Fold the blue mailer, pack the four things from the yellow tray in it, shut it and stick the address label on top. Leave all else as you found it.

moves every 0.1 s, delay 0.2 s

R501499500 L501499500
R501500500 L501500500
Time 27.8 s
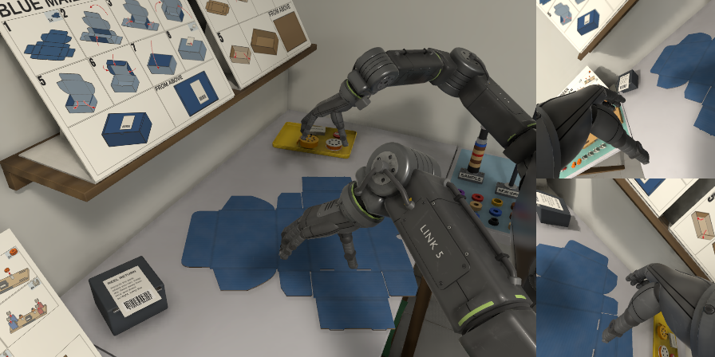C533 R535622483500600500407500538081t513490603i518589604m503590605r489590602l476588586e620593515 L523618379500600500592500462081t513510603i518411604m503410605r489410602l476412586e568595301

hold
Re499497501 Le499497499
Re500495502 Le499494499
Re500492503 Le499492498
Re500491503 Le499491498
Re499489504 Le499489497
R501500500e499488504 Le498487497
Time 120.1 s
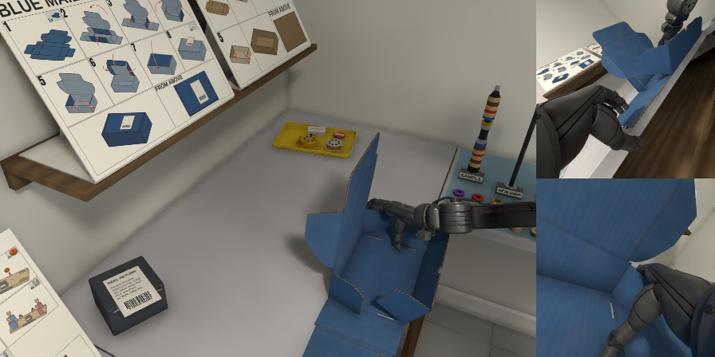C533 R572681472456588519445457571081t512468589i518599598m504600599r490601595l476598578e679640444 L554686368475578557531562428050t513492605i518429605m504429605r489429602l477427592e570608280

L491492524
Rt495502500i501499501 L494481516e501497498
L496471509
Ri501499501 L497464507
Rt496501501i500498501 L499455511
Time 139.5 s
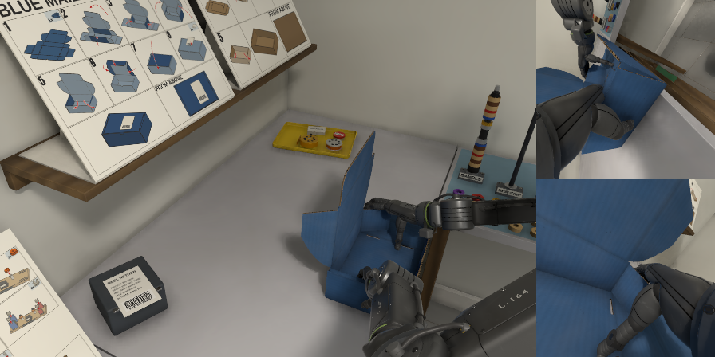C533 R573680472457589517442459571081t514475596i517601597m504600599r490601595l476598578e680639446 L554681412464591518454499411007t513465602i517447604m504443604r490444601l477436592e543609319

Rt500507503 L501516505t502492497i500499500m500498500
L501518504t502492497m500498500
Lt502491497r500499501
Ri501498501 Lt503491497i500499500
R498502502500500500500 L498501502500500500500
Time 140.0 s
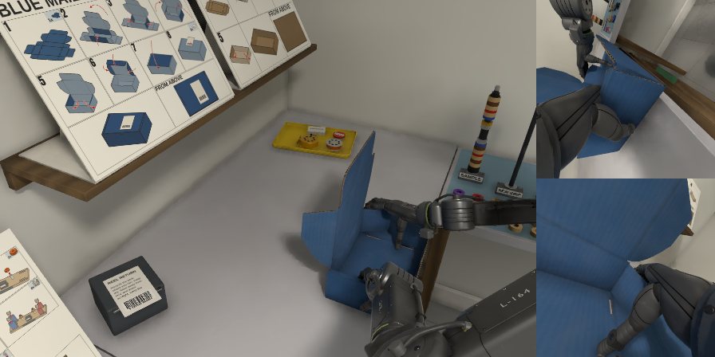C533 R573680472457589518443458570081t515476596i518601597m504600599r490601595l476598578e680639446 L555683413465592519454500411016t511471604i517445604m503439604r490444601l477436592e543610321

hold
Ri500497501
hold
hold
Rt499504502
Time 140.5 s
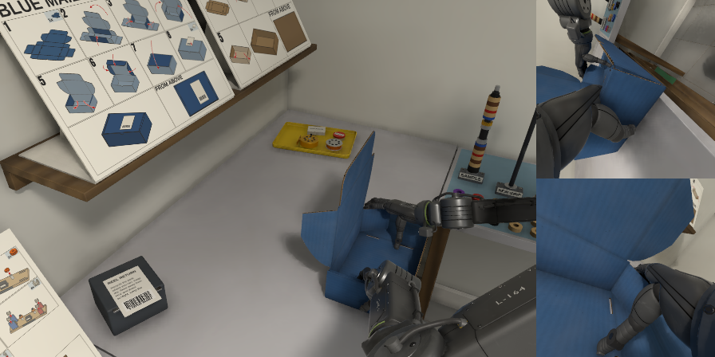C533 R573680472458589516442460571081t515478597i518600598m504600599r490601595l476598578e680639447 L554683413465592517454500411018t512471604i517444604m503439604r490443602l477436592e543610320

hold
Li500499500m500499500
Rt498504502i500500501 Lt501491497
Lt501491497
Lt501491497
Lt502491498
Ri501498501
Rt498503502
Ri501497501
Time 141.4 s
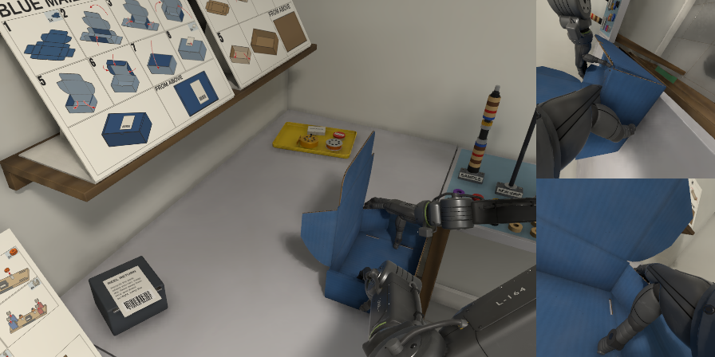C533 R573680472457589517443459571081t515478597i518600598m504600599r490601595l476598578e680639446 L554683413465592518454500411018t512471604i517443604m503438604r490443602l477436592e543610320

Rt497503501
Ri501498500
Rt496503501
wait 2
Rt496503501i501500500
hold
Ri500501501
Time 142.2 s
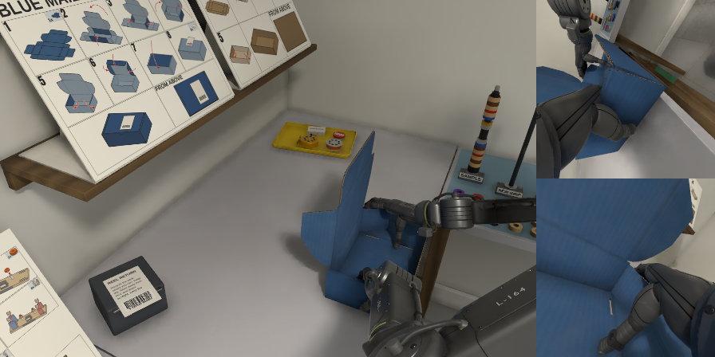C533 R573680472458589516443459571081t514479597i518599597m504600599r490601595l476598578e680639446 L554683413465592518454500411018t512471604i517443604m503438604r490443602l477436592e543610320

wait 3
Ri501497501
Ri501496502
Rt497502501
hold
Ri501497501
Rt498502501
hold
Ri500498501
R502498503 L500504501497500502500
R505492508t498501501 L500507501493500506500
R512491514497504502500 L500508501492500507500
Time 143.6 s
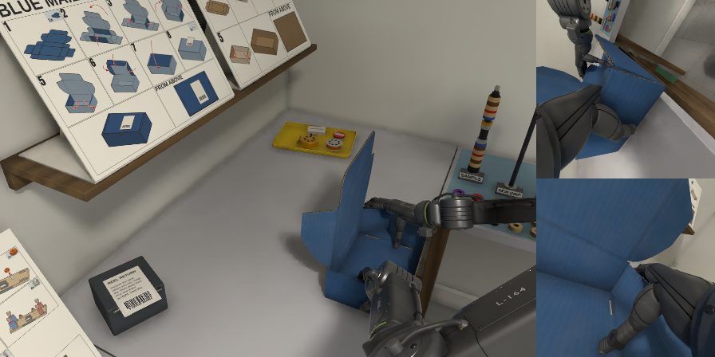C533 R573680472457589517443459571081t514479597i518599598m504600599r490601595l476598578e680639446 L554683413465592518454500411018t512471604i517443604m503438604r490443602l477436592e543610320

R521494519491508503500t500499500
R527495510488506501500i500501500 Lt501493498m500501500
R530494494487498498500t501499499i500502499
R523492477489490495500e527480525
R513492469491485494500
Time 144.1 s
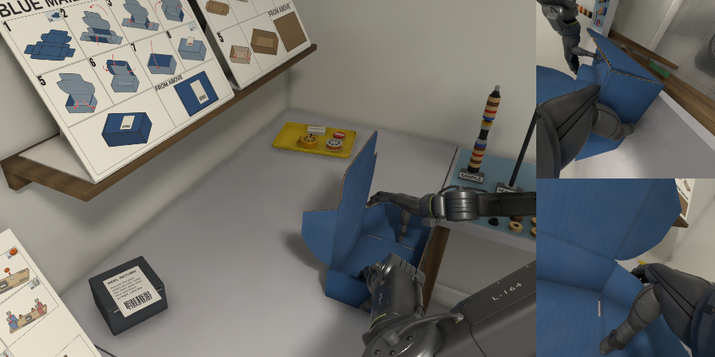C533 R579678476457589512447464577081t512479598i518599598m504600599r490601595l476598578e687636449 L554684413460591511455491411016t512469604i517443604m503438604r490443602l477436592e543610323

R505494472493486495500
hold
hold
hold
Ri501499501
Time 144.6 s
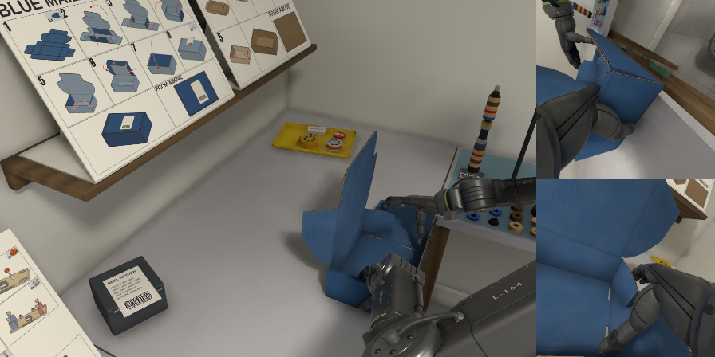C533 R584675467462592496434476572081t513479597i517601597m504600599r490601595l476598578e691631456 L554684413460591511455491411016t512470604i517443604m503439604r490443602l477436592e543610323

hold
Ri502499501
hold
hold
hold
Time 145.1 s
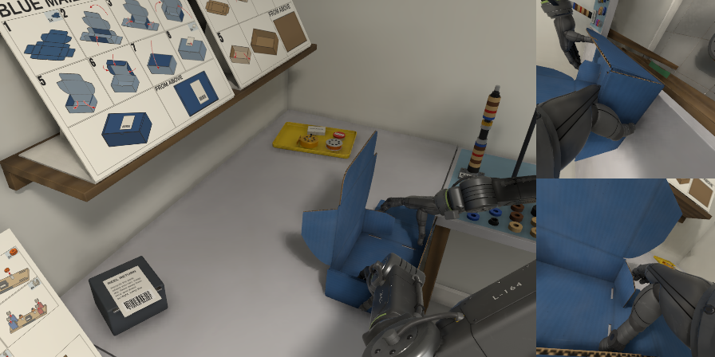C533 R584675467462592495434476571081t513479597i517600597m504600599r490601595l476598578e691631457 L554684413460591511455491411016t512469604i517443604m503439604r490443602l477436592e543610323

R500500499
hold
R506503499501502500500
R512505498501505499500i502499501
R512504497
R507500495499502498500i501498501
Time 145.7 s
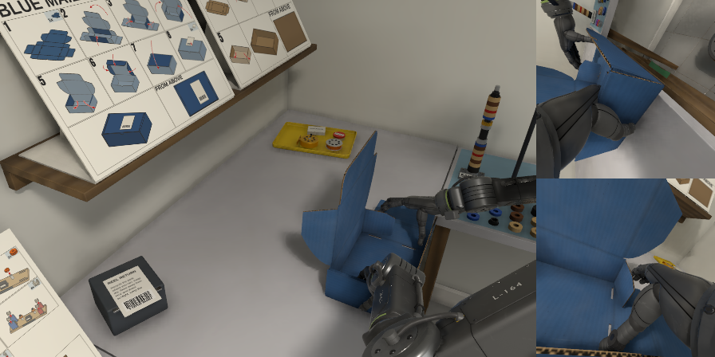C533 R584676467461592496435476572081t513479597i518601598m504600599r490601595l476598578e692631455 L554684413460591511455491411016t512470604i517443604m503439604r490443602l477436592e543610323

R501498494499498499500
R497497493499496499500
R496498494499496500500i500499500 L500505499
Rt499498500
R499499498
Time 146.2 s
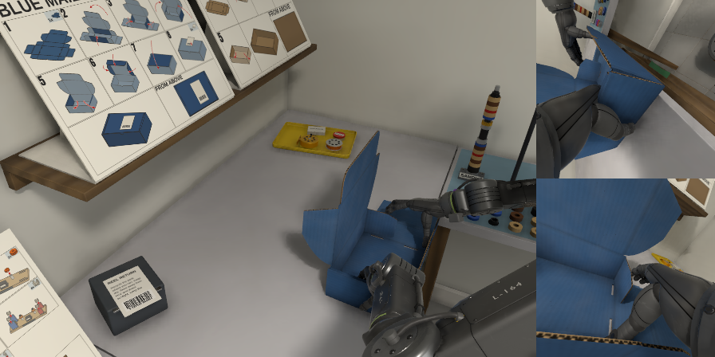C533 R586676465463593496435477572081t513480597i518599598m504600599r490601595l476598578e693631455 L554684413460591511455491411016t512469604i517443604m503439604r490443602l477436592e543610323

Rt500498499i500501499
Rt498499499
hold
Rt500498499
R500500499500501500500t499496497i501502499m500502499r500502499l500501499
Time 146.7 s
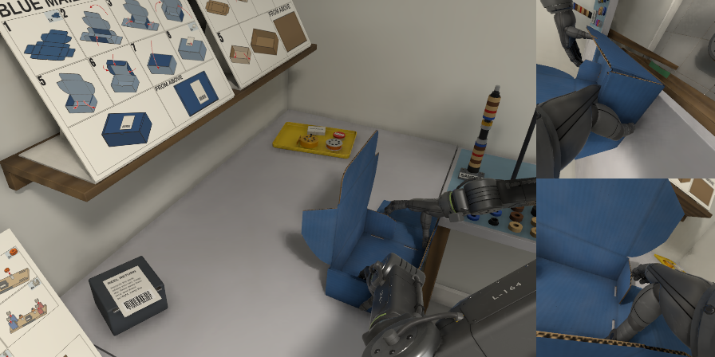C533 R586676464463593495434478572081t512479598i517599597m504600599r490601595l476598578e693631455 L554684413460591511455491411016t512469604i517443604m503439604r490443602l477436592e543610323

R499502495500504499500i501503499
R499505492500509499500t500496497
R498507488499512499500t501497497
R497508486499515499500t502497497
R492505483498518499500
R487503480498520498500t501501501i501496502m500499500
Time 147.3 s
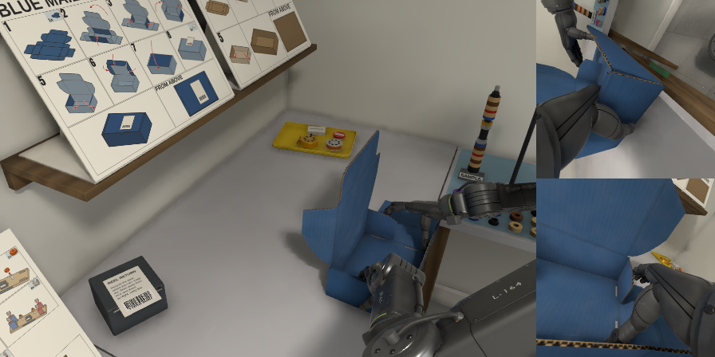C533 R585677462463593498440478577081t512477595i517603596m504602598r489603595l476598578e691635448 L554684413460591511455491411015t512469604i517443604m503439604r490443602l477436592e543610323

R484500478498517498500t500510506i500491504m500496501
R483499479498510498500t501521510i500486506m500493502e475512475
R484499483498497499500t501526509i500485506m500492502
R484499488499486499500t501518505i500491503m500495501
R484500495500479500500t500483493i501512495m500507498
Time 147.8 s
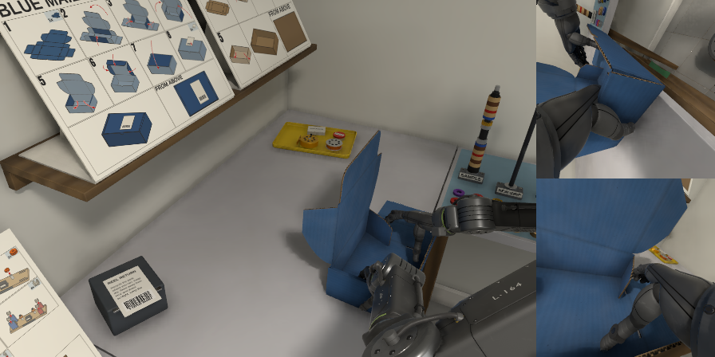C533 R580678455465594502457482588081t513490602i517594600m504597599r490603595l476598578e681641436 L554684413460591511455491411015t512468604i517443604m503439604r490443602l477436592e543610323

R483500500500477500500t499476491i502518492
R488500503500483500500i502517491
R494497503499489500500i502510494
R503487504499491500500i501506496
R510476505500490500500i501503498
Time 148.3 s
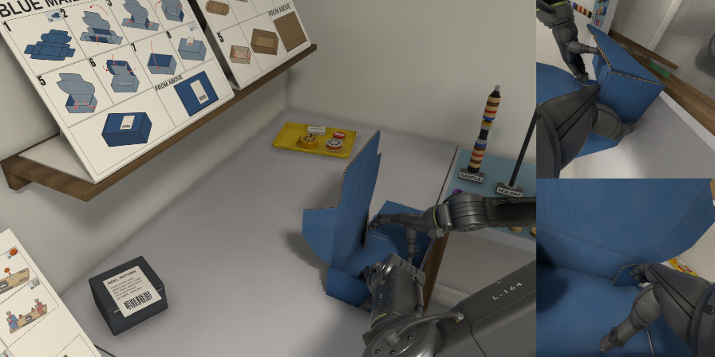C533 R574678453466594494437482576081t513478597i518605595m504602598r490603595l476598578e680639445 L554684413460591511455491411015t512468604i517443604m503439604r490443602l477436592e543610323

R515467507500489500500i501501500
R516466507500489500500i501499501
R512474505500491500500i500495503e513483528
Ri499494503
hold
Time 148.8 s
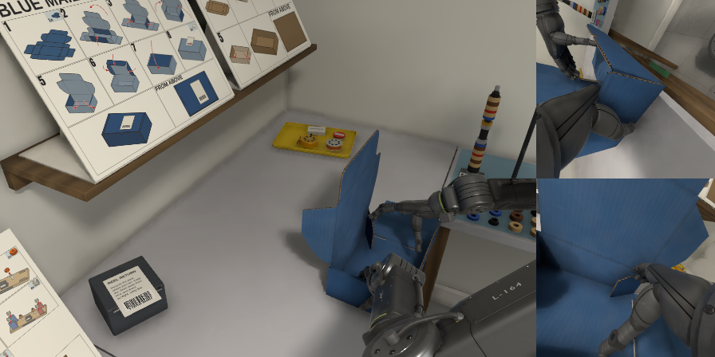C533 R578668455467594490428482567081t512477596i519607593m503602598r490603595l476598578e685633456 L554684413460591511455491411015t512468604i517443604m503439604r490443602l477436592e543610323

hold
hold
hold
hold
hold
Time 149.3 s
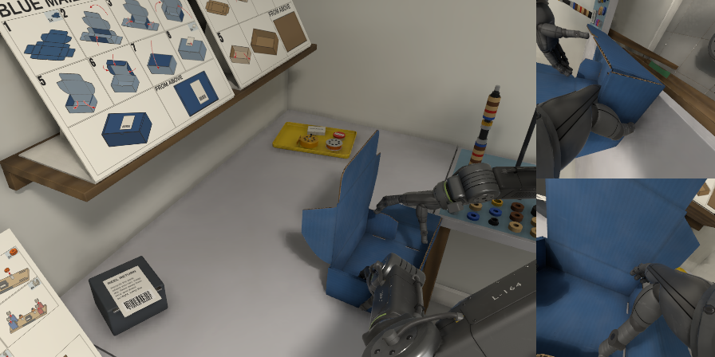C533 R579666455468594488426482564081t512477596i518602596m504602598r490603595l476598578e686632458 L554684413460591511455491411015t512468604i517443604m503439604r490443602l477436592e543610323

R506491504506498503500t500502501i500499501m500497502r500497502l500498502
R513481507513496505500t500504503i500496503m500496503r500496503
R518473510518494507500t500505503i500499501m500499501l500498502
R523471512521494508500t501513505i500493503m500496501r500498501
R535475517522493509500t500501500i500498501m500499500
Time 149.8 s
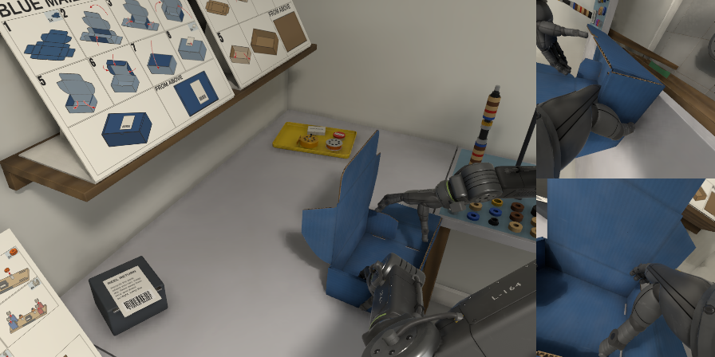C533 R581663457465594494425476561081t512479598i518600598m504599600r490600597l477597579e690630459 L554684413460591511455491411015t512468604i517443604m503439604r490443602l477436592e543610323

R550482521523493511500t500506502i500495502m500496501
R563492524522493511500t500493497i500501500m500501500e571454491
R566503522520494511500t500501500i500499500m500499500e569460472
R548519516515495508500t500496499i500502500m500501500
R525534509511496505500t500498499m500501500
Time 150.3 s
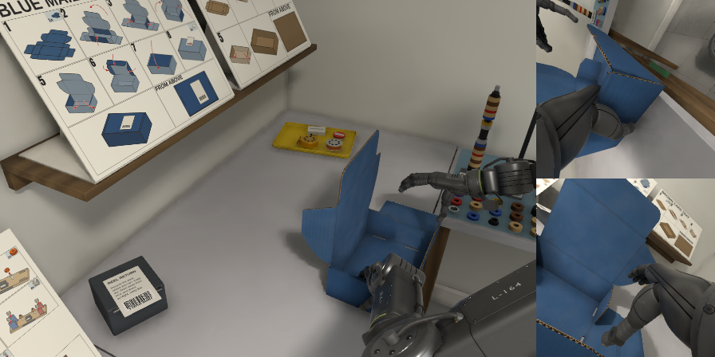C533 R597655466452586517426450544081t513484600i518596600m504597600r490599597l477596580e712616458 L554684413460591511455491411015t512468604i517443604m503439604r490443602l477436592e543610323

R506544505507498503500i500501500
R495546505505499502500
R483534513
R471520522501499501500e469521512
R459508522499497500500e464512540
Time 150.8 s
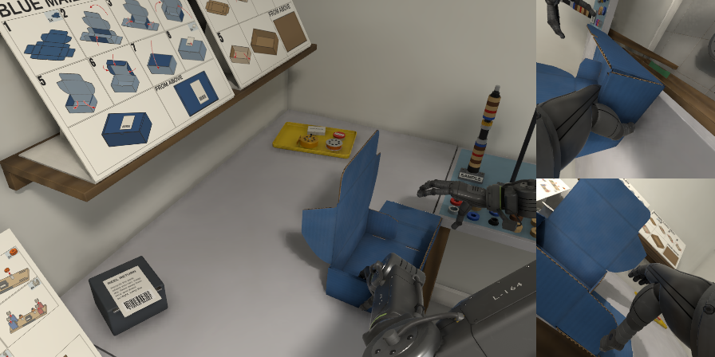C533 R605668470445579526428439534081t513481598i518597600m504598600r490599597l477596580e714624439 L554684413460591511455491411015t512468604i517443604m503439604r490443602l477436592e543610323

R452502516498493500500e461506549
R450500501496489500500e461503547
R451499488495485501500e462501542
R458499474494482501500e467499535
R465499465493480500500e471495533
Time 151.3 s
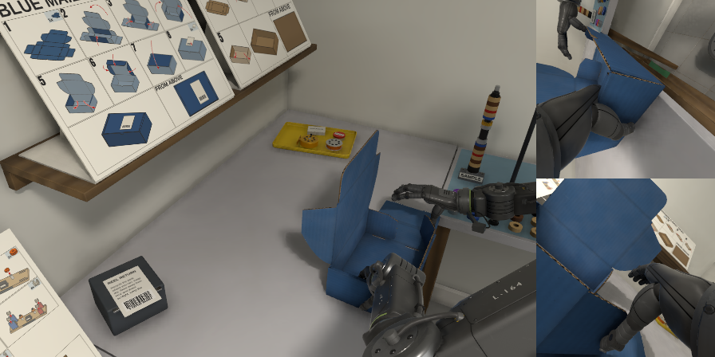C533 R588671475443579520426439529081t512481598i518597599m504598600r490599597l477596580e700628454 L554684413460591511455490411015t512468604i517443604m503439604r490443602l477436592e543610323

R474500462492480495500e471484544
R482502465491481490500
R488504469491481485500
R493506472492482482500t502500501
R497507475493483482500
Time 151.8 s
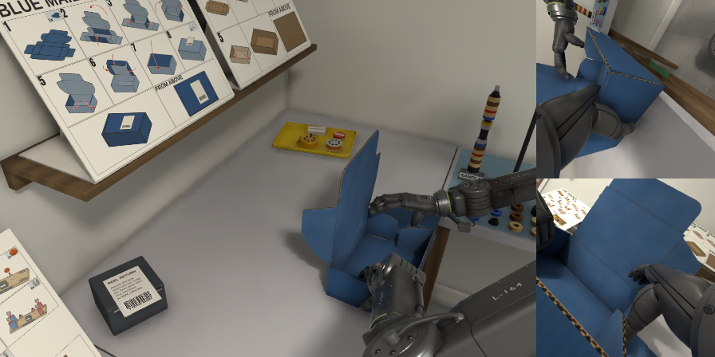C533 R576671461444583498418445515081t511481598i518597599m504598600r490599597l477596580e687622471 L554684413460591511455490411015t512468604i517443604m503439604r490443602l477436592e543610323

R501507478494485482500
R503507480495486483500t502500500
R504507480495486483500t502500500
R505508478495485481500
R507508478496485481500
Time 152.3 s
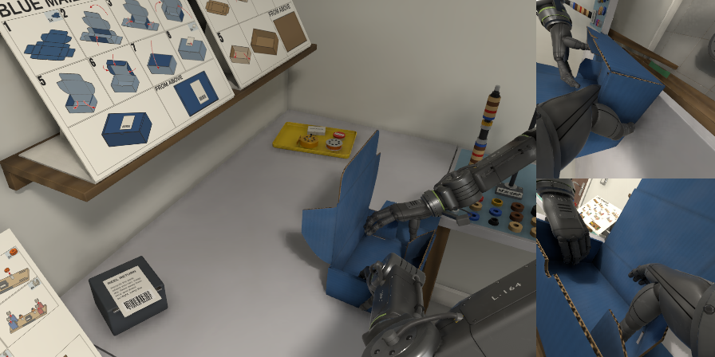C533 R575675451467592481406466500081t512481599i518597599m504598600r490599597l477596580e672608487 L554684413460591511455491411015t512468604i517443604m503439604r490443602l477436592e543610323

R506506484497489485500
R504501492t502499499
R499486500499497499500
R496469505499499506500
R499451508499500510500t502498499
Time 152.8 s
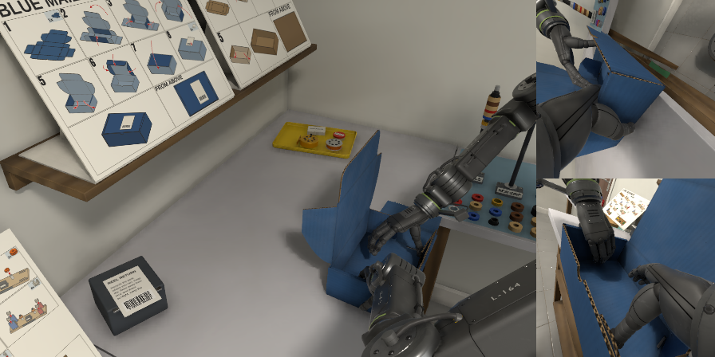C533 R577677445488596473402484487081t513482599i518597599m504598600r490599597l477596580e658597492 L554684413460591511455491411015t512468604i517443604m503439604r490443602l477436592e543610323

R505444507498500511500
R507455505499500509500
R505473503
R502489501t499500500
hold
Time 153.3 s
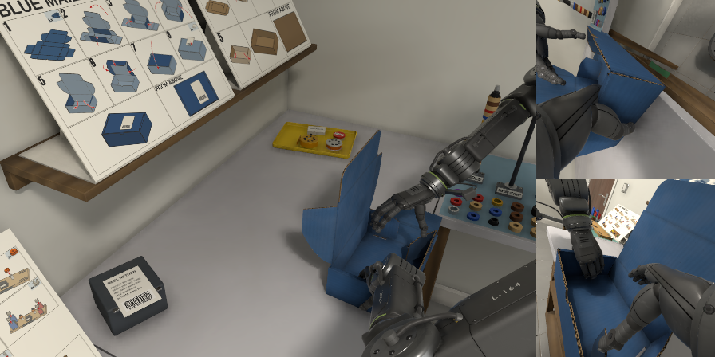C533 R578660447477593472405473486081t515480598i518597599m504598600r490599597l477596580e668591495 L554684413460591511455491411015t512468604i517443604m503439604r490443602l477436592e543610323

Rt498501501
hold
hold
hold
hold
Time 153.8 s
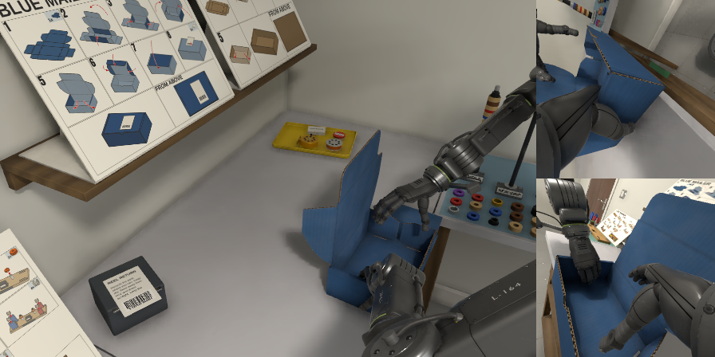C533 R578658448476593472405472486081t512481599i518597599m504598600r490599597l477596580e668590495 L554684413460591511455491411015t512468604i517443604m503439604r490443602l477436592e543610323

Rt500497498i500504498m500503498r500504498l500503497 L489505499
R497497500500499502500t498492494i500509493m500509493r500508494l499506494 L478505499
R483484506500496511500t499489492i500512491m500511492r500512491l498509491 L467505499500501501500
R467469513500492522500t501492493m500509493 L462506499
R460459519501488528500 L460506499r500501500
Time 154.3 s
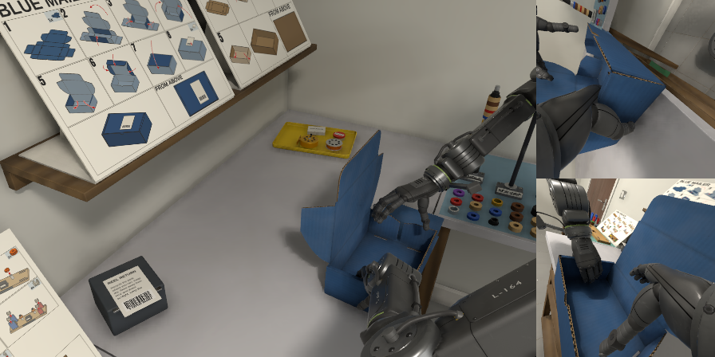C533 R577657448474592471406469485081t511473594i518605594m503606595r490606592l476600575e668590495 L550684413460591511454491412013t513466603i517443604m503439604r490443602l477436592e541609324

R463457522503486529500t501498497l499503497 L460506499499501500500
R472463525505484525500 L460505498i500501501
R482471528507483521500 L460505498499501501500
R492481532510483514500e493487504 L460505498
R500491536512484508500 L460506498499501501500t501496499
